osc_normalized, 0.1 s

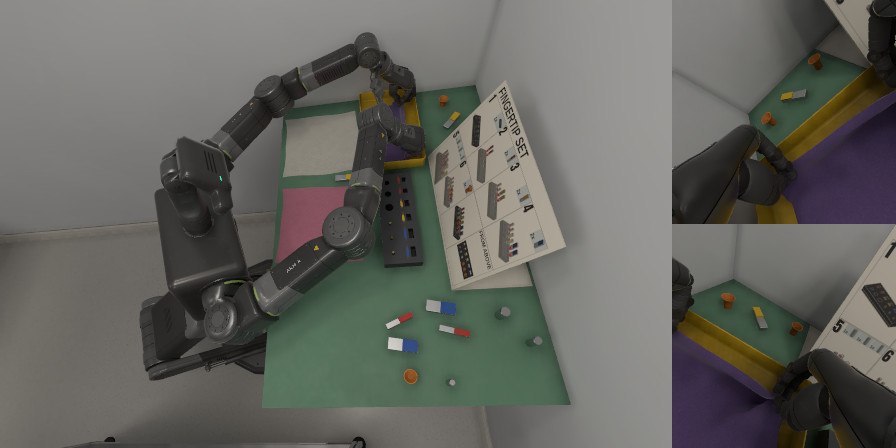R 695 93 40, 3 20 -98, 95 -32 -4, 0, tips 16 42 122, 23 56 124, 6 56 124, -10 42 56, -22 42 51. L 762 272 41, -1 8 -100, -92 39 4, 0, tips 13 -47 120, 22 -42 123, 7 -57 123, -10 -43 56, -22 -42 51. Base. Camera 357 -470 846, 5 46 -89, 92 -37 -14

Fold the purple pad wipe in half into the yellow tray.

[-0.002, 0.004, -0.006, 0.000, 0.000, 0.000, 1.00, 0.000, 0.000, 0.000, 0.000, 0.000, 0.000, 0.000, 0.000, 0.000, 0.000, 0.000, 0.000, 0.000, 0.000, 0.000, -0.003, -0.004, -0.002, -0.007, -0.012, 0.002, 1.00, 0.000, 0.000, 0.000, 0.000, 0.000, 0.000, 0.000, 0.000, 0.000, 0.000, 0.000, 0.000, 0.000, 0.000, 0.000, 0.000, 0.000, 0.000]
